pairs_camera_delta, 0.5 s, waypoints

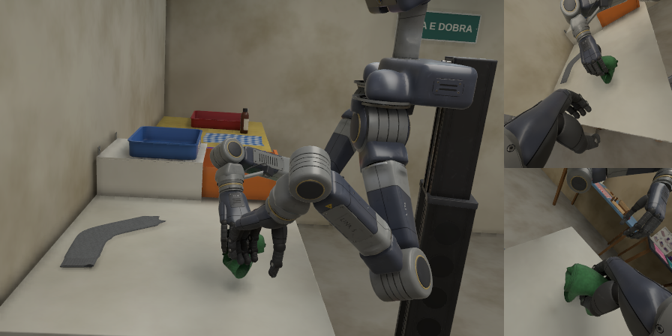R -29 195 1119, -7 96 26, 30 27 -92, 15, tips 16 34 122, 21 63 124, 4 65 124, -13 63 122, -28 64 109. L 19 178 880, -7 96 27, 61 25 -75, 46, tips 15 -16 124, 21 -77 125, 4 -77 125, -12 -78 121, -28 -80 109. Base. Camera 1374, 7 -96 -27

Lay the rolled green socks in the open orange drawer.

R: position x=+3 y=-66 z=+9 rotation rx=+0.1 ry=+0.0 rz=-0.2 grip=-15 thumb thumb_x=+0 thumb_y=+3 thumb_z=+0 index index_x=-1 index_y=-4 index_z=+0 middle middle_x=+0 middle_y=-3 middle_z=-1 ring ring_x=+0 ring_y=-4 ring_z=+0 little little_x=+0 little_y=-3 little_z=+0 | L: position x=+0 y=-1 z=+1 rotation rx=+0.4 ry=+0.0 rz=+0.3 grip=+1 thumb thumb_x=+0 thumb_y=+0 thumb_z=+0 index index_x=+0 index_y=-1 index_z=+0 middle middle_x=+0 middle_y=+0 middle_z=+0 ring ring_x=+0 ring_y=+1 ring_z=+1 little little_x=+0 little_y=+0 little_z=+0 | base forward=+0 left=+0 turn_left=+0.0
